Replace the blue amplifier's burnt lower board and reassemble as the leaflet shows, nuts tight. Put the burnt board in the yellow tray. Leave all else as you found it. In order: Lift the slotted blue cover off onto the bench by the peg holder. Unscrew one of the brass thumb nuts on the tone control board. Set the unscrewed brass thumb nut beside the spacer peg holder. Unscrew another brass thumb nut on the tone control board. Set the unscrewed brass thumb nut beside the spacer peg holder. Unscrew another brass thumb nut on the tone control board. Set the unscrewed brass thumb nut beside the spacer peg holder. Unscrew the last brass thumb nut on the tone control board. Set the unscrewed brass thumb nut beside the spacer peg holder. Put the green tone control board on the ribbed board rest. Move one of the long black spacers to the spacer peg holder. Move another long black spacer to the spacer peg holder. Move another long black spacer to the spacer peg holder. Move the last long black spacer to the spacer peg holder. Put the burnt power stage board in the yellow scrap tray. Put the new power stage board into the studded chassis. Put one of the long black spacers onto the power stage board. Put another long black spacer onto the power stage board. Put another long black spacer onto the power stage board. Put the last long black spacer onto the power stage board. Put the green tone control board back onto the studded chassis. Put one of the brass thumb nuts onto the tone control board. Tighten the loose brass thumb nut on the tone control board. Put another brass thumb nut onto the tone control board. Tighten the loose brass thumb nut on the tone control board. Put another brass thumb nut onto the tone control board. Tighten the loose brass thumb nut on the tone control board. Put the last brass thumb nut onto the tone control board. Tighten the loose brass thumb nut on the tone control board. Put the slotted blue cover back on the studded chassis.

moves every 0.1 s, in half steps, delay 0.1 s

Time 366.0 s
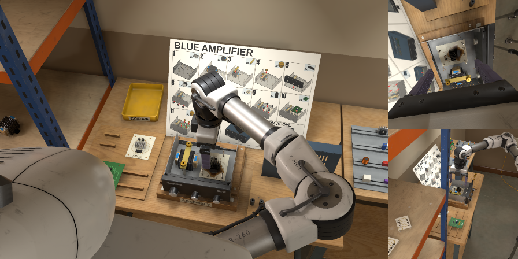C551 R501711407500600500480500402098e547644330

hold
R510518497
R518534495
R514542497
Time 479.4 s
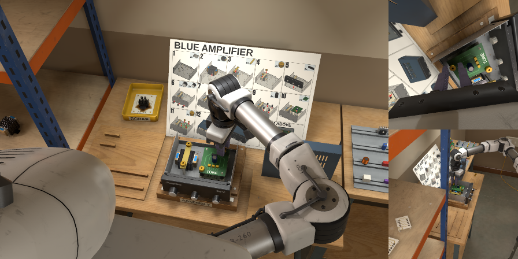C551 R510720414500600500462500407023e548653332

R500498500500380500500
R502500500500382500500
R500500500500382498500
R500500500500380498500e502514498
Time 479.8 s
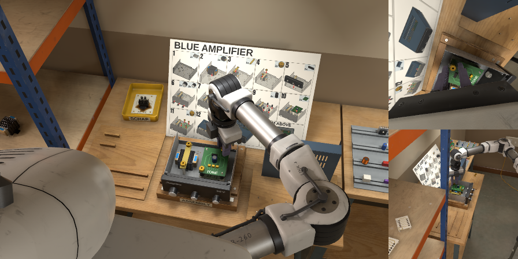C551 R510720414500600500539500408023e548655332

R498500502500380500500
R500500500500380500500
R500500500500388500484
R500500500500424500500
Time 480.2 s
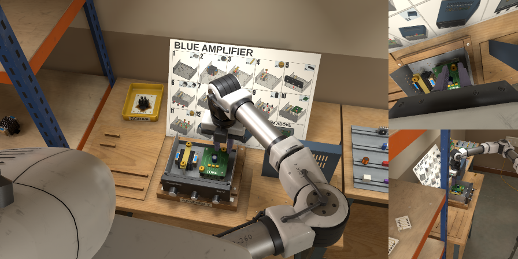C551 R510720414500600500599500484023e548657332

hold
R500500500500536500500
R500500500500590500500
R500500500500614500500
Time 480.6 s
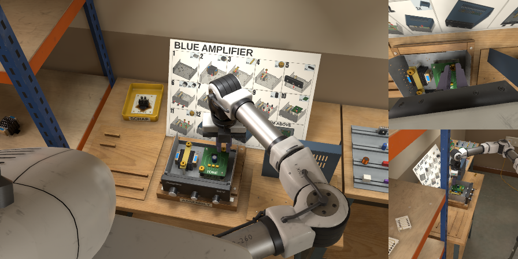C551 R510720414500600500599500486013e548657332

R500500500500620500500
R500500500500620502500
R500500500500620502500e500502500
R500500500500620500500
